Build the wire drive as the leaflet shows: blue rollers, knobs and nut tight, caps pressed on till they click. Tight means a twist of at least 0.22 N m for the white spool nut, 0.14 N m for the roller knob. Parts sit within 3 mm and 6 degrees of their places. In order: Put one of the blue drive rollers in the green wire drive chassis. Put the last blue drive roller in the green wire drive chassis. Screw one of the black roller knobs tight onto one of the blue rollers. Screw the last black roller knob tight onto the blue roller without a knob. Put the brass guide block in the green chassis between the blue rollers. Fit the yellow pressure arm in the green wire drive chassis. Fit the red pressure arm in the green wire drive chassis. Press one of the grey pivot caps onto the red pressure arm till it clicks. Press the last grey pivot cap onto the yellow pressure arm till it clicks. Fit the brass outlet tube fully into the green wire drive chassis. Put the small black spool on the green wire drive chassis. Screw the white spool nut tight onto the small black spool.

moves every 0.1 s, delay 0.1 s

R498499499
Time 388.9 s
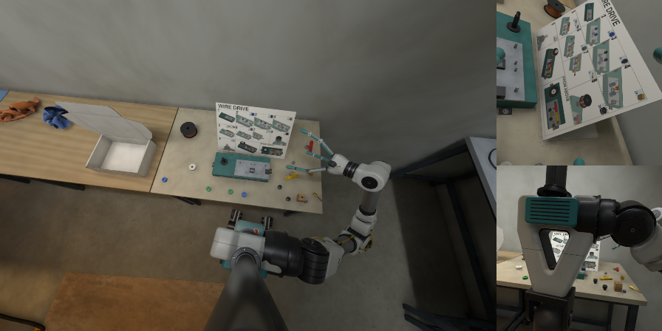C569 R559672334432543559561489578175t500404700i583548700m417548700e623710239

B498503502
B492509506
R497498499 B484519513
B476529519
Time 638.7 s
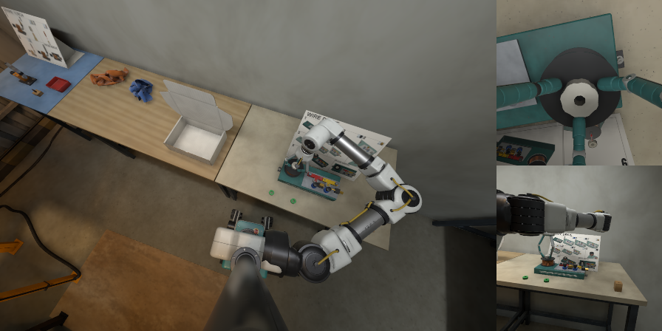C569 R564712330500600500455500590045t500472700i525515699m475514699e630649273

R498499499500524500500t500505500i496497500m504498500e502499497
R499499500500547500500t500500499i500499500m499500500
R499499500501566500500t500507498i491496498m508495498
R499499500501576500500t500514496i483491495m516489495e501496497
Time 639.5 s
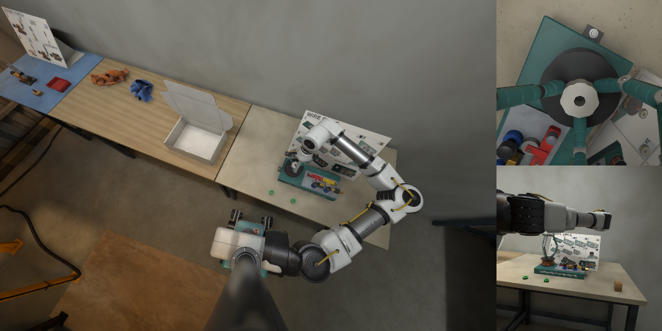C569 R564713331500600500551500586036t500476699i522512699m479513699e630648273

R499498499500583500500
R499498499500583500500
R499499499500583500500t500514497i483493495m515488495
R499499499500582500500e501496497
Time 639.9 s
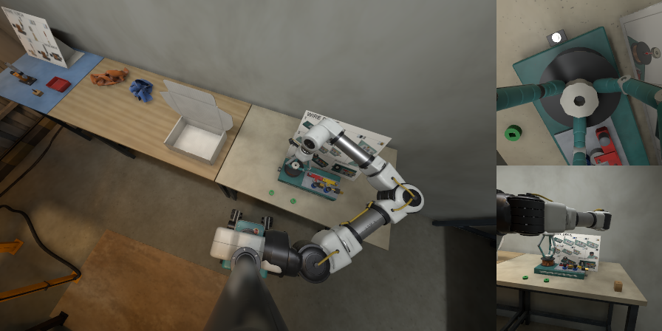C569 R564713331500600500599500516036t500476699i522512699m479513699e630647273

R499499499500582500500t500514496
R499498499500582499500
R499498499500583500500
R499499499500583500500t500515496i481492494m517487494
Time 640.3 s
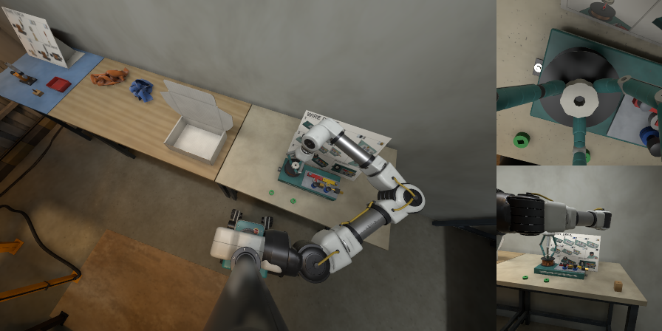C569 R564713331500600500576500435036t500476699i521512699m479513699e630646273

R499499498500583500500t500513496i483493494m515488494e501496497
R499499498500583500500t500514496i482492494m516487494
R498498498500582500500t500515496i481492494m518486494
R498498499500582500500t500516496i480491494m519486493
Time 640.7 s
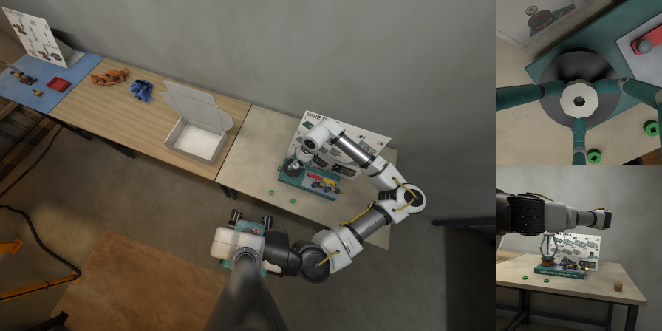C569 R564713331500600500499500400036t500476699i521512699m478512699e630645273

R498498499500582500500t500518495i478490493m521485492
R498498499500583500500e501498498
R498498499500583500500
R498498499500583500500e501494497
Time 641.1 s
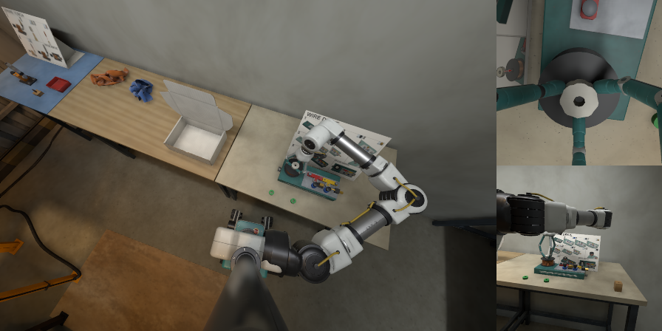C569 R564713331500600500423500436036t500476699i521512699m478512699e630645272

R498499499500582500500
R498499500500578500500
R498499500500558500500
R499498500500535500500
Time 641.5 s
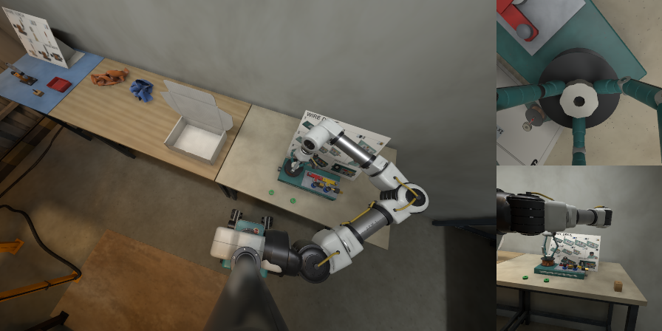C569 R564714331500600501401500517036t500476699i521512699m478512699e630644273

hold
hold
hold
hold
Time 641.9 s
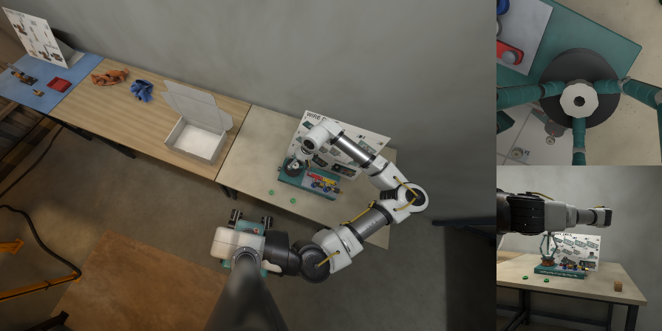C569 R564714331500600500411500546036t500476699i521512699m478512699e630644273

Rt500513496i484492494m516488494
Rt500505499i494497499m506496499
R498498500500499500500t500499500i501500500m499500500
R498498499500495500500t500499500i501501500m499501500
R498499499500477500500t500499500i501501500m498501500
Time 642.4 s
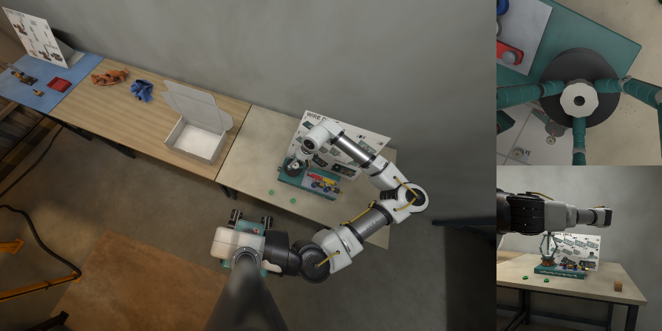C569 R564713331500600500411500546039t500474699i523513700m477513700e630644273

R499499499500455500500t500498500i501501500m498501500
R499499499500437500500t500495500i505503500m496503500e503502496
R499499499500428500500t500492500i506504500m495503500
R499499499500425500500t500495500i505503500
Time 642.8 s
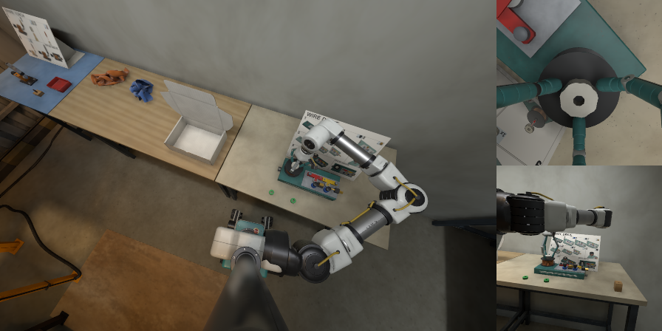C569 R564713331500600500400500502048t500469699i526515700m473515700e630644273

R499499499500424500500m498501500
R499499500500424500500
R499499500500423500500e501503499
R498499500500423500500
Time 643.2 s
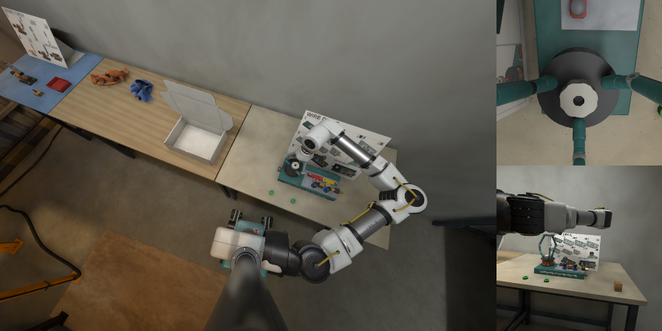C569 R564713331499600500429499430055t500466699i529517700m471517700e630645273

R498499499500423500500
R499499499501423500500
R499499499501423500500e501502498
R499499499501423500500
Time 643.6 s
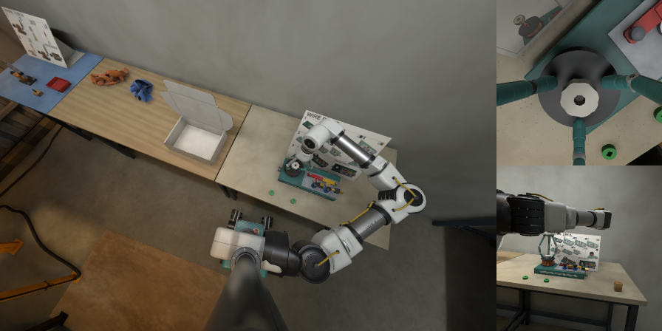C569 R564713331499600499502499400055t500466699i529517700m471517700e630645273

R499498499500423500500
R498499499500423500500
R499499499500423500500
R498499499500424500500e501503499
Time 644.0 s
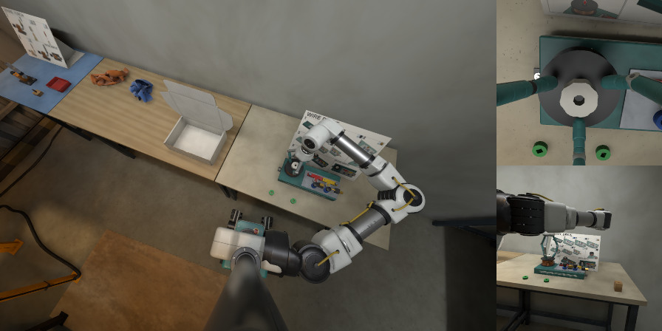C569 R564713331500600499574500433055t500466699i529517700m471517700e630646273

R499498499501424500500
R499499499500423500500
R499499499500423500500e501502498
R499499499500423500500
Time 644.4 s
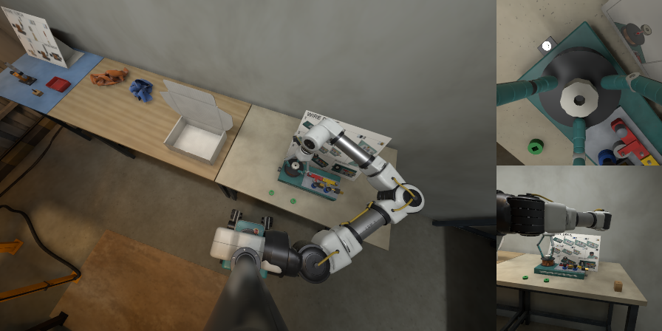C569 R564713330500600500600500507055t500466699i529517700m471517700e630647273

R498499499500423500500
R498499499500423500500
R499499500500427500500e502501497
R499498500500446500500
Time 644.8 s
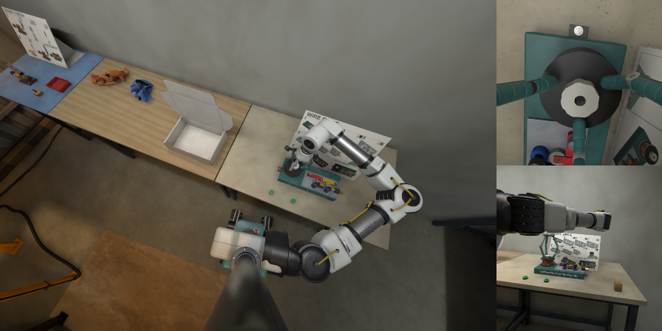C569 R564713331500600500563500577055t500466699i529517700m471517700e630648273

R499498499500468500500
hold
hold
hold
